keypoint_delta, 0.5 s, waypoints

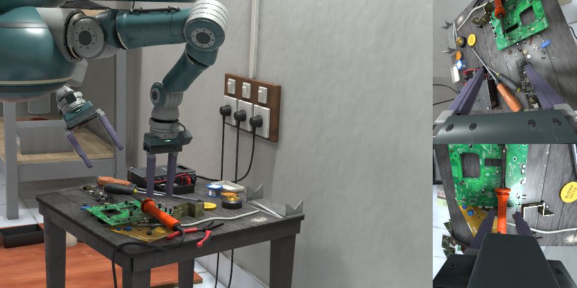R -116 427 1508, -6 99 8, 84 0 54, 38. L -275 387 1696, 57 77 -28, -80 45 -39, 80. Camera 504, 1 20 98, 100 -3 0

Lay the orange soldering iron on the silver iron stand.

R501500494500500497497500502 L498504501514495496507492505
